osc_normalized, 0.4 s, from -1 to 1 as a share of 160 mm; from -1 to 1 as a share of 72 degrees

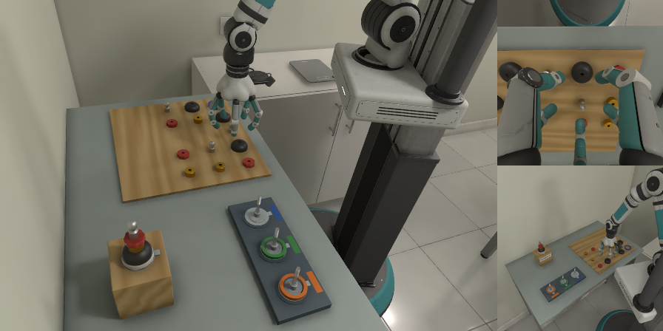R 446 119 100, 0 1 -100, 52 85 0, 82, tips 0 -49 147, 47 -15 146, 29 40 146, -29 40 146, -47 -15 146. Base. Camera 410 991 668, -2 -77 -64, -100 -5 8

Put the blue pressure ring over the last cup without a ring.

[0.189, -0.566, -0.051, 0.000, 0.000, 0.000, -0.04, 0.000, 0.000, 0.000, 0.000, 0.000, 0.000, 0.000, 0.000, 0.000, 0.000, 0.000, 0.000, 0.000, 0.000, 0.000, 0.000, 0.000, 0.000]
